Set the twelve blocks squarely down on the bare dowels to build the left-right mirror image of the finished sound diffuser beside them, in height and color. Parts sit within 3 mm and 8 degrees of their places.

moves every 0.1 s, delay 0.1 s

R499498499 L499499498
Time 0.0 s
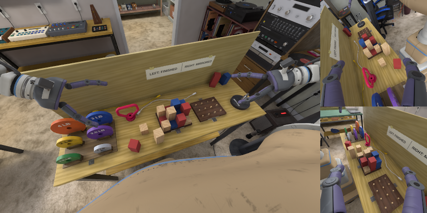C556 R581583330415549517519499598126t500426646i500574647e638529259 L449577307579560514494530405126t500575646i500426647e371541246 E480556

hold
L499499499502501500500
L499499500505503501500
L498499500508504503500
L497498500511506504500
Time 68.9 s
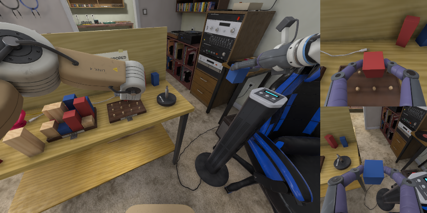C542 R573540347487555583599500516037t500473646i500527646e627512264 L455586375465554576591500541037t500527646i500474646e442519297 E500541

L497508499t500474490i500537483
L499507499
L499507498
L499509498499500500500
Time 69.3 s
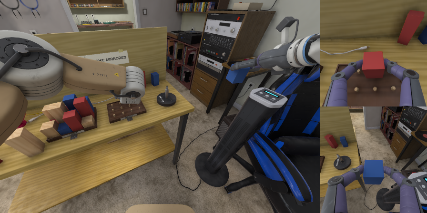C542 R573540347487555583599500516037t500473646i500527646e627512264 L454589376465554577591500541035t500526645i500474646e442521298 E500541

L499511498
L499512498
hold
hold
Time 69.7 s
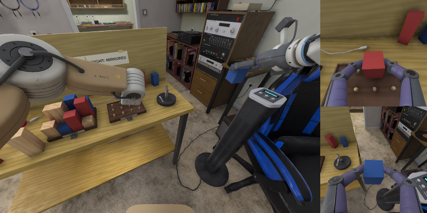C541 R573540347487554583599500516037t500473646i500527646e626512266 L454590376465553577591500542035t500526645i500474645e442522299 E500541

Lt500473489i500537483
L499509497t500479493i500529489
L498505498t500493498i500511497
L498502498t500501500i500499500
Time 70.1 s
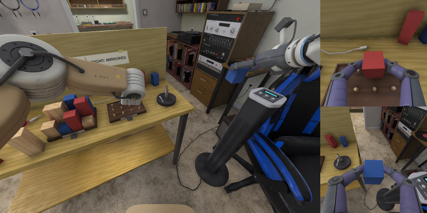C541 R573540348487555583599500516037t500473646i500527646e626512266 L454590376465553577591500541036t500526645i500474645e442522299 E500541

L499500499t500503500i500497500
L499497499t500503500i500497500
L500489498
L500483498
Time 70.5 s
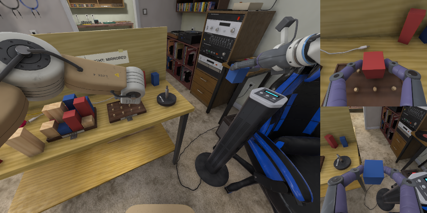C542 R573540347487555583599500516037t500473646i500527646e627512264 L454589376465555576591500541042t500530645i500471645e442521298 E500541

L500482498i500499500
L500484498
L500491498t500501500
L499496499i500499501
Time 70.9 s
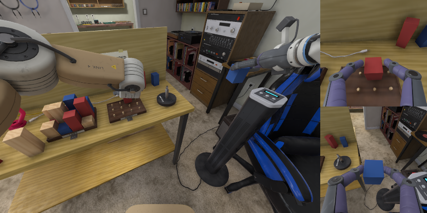C542 R573540347487555583599500516037t500473646i500527646e627512264 L455583376465555576591500541044t500531645i500470645e441517297 E500541

Li500498501
hold
Lt500496501i500504501
hold
Lt500496500i500505500
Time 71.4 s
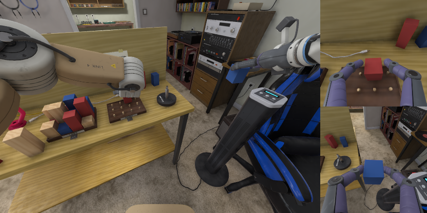C542 R573540347487555583599500516037t500473646i500527646e627512264 L455583376465555576591500541045t500531646i500469647e441517297 E500541

Lt500495500i500506500
Lt500495500i500506500
Lt500495500i500506500
Lt500495500i500506500
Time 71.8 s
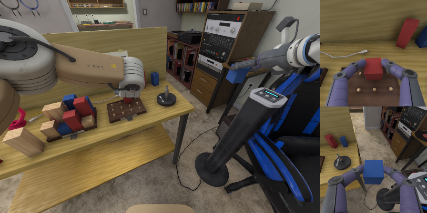C542 R573540347487555583599500516037t500473646i500527646e627512264 L455583376465555576591500541030t500524646i500477647e441517297 E500541

Lt500495500i500506500
Lt500495500i500506500
Lt500495500i500506500
Lt500495500i500506500
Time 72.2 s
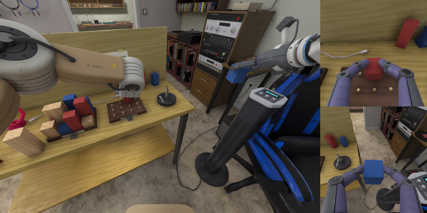C542 R573540347487555583599500516037t500473646i500527646e627512264 L455583376465555576591500541018t500518646i500483647e441517297 E500541

Lt500495500i500506500
Lt500495500i500506500
Lt500495500i500506500
Lt500495500i500506500
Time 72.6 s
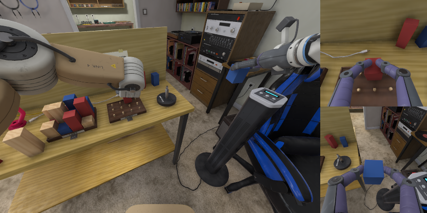C542 R573540347487555583599500516037t500473646i500527646e627512264 L455583376465555576591500541005t500512646i500490647e441517297 E500541

Lt500495500
L499499498t500499500i500503499
L499503498t500492496i500513494
L499507498t500483491i500526485
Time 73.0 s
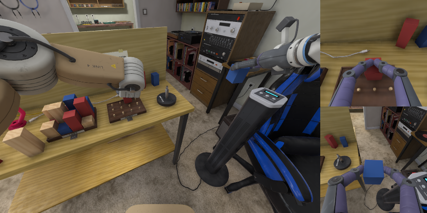C542 R573540347487555583599500516037t500473646i500527646e627512264 L455583376465555576591500541000t500508646i500494647e441517297 E500541

L499510498t500481490i500528483
L499514497t500475485i500536474
L498518497t500475485
L498521497
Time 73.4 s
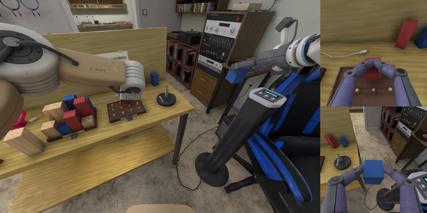C541 R573540347487554583599500516037t500473646i500527646e626512265 L455584376465552578591499541000t500507645i500497646e441519298 E500541

L498518497
hold
hold
L498509498t500476486i500534475
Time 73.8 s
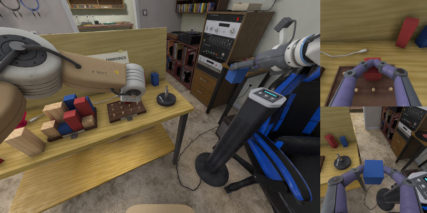C541 R573540348487554583599500516037t500473646i500527646e626512266 L455586377465552578591499541000t500506645i500497646e442520299 E500541

L498503498t500488492i500521486
L498500498t500513500i500490499
L499497498t500529501i500470501
L500495498i500468502
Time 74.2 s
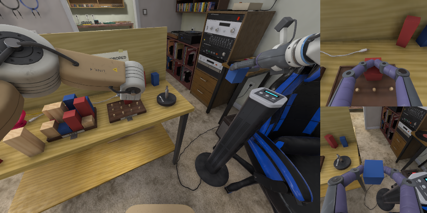C542 R573540348487555583599500516037t500473646i500527646e626512265 L455585376465554577591500541000t500508644i500496645e441519298 E500541

L500493498t500526501i500473501
L495491495t500510500i500486500
L489487492500501500500
L481484486500504500500t500499500
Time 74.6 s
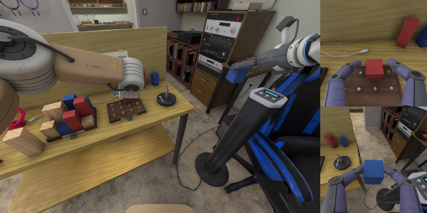C542 R573540347487555583599500516037t500473646i500527646e626512264 L454582375466555576591500541060t500540646i500463647e441517297 E500541

L474483480499506500500
L468482476499507499500
L464482473499507499500e450478484
L462483472499507500500e447480479
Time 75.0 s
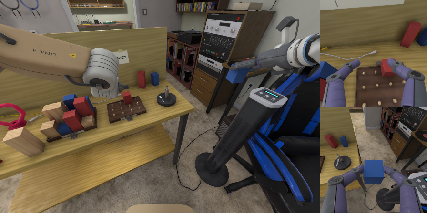C542 R573540347487555583599500516037t500473646i500527646e627512264 L443575366473555579595500532060t500539646i500462647e425508294 E500541

L462483472499508500500e444486474
L463484473499508500500
L462484473498507500500
L465487476498507500500
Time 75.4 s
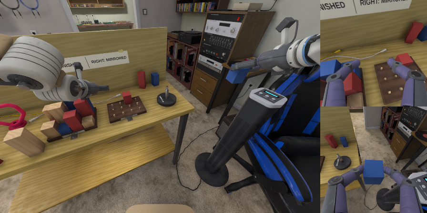C542 R573540347487555583599500516037t500473646i500527646e627512264 L427569355483556581598500521060t500539646i500462647e400501282 E500541

L470490478499506500500
L478496483500504500500
L487500490500503500500
L494501495
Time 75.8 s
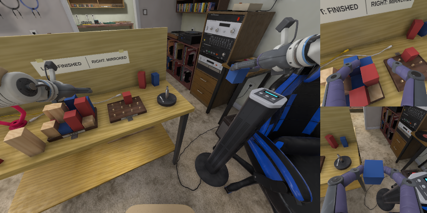C542 R573540347487555583599500516037t500473646i500527646e627512265 L416566347490557582599500513060t500539646i500462647e380505268 E500541

hold
hold
hold
hold
